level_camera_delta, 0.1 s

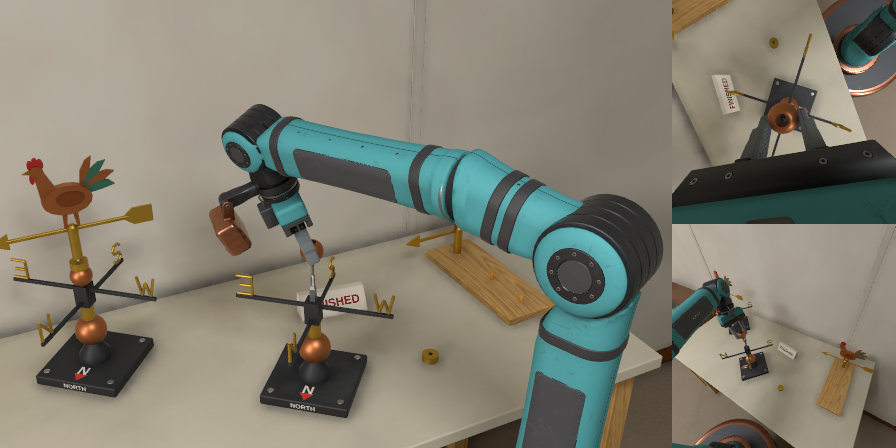R -52 708 1194, 33 94 9, 26 0 -96, 38. Camera 992, 0 48 88, 100 1 0

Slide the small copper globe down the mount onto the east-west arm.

R500547500500500500463
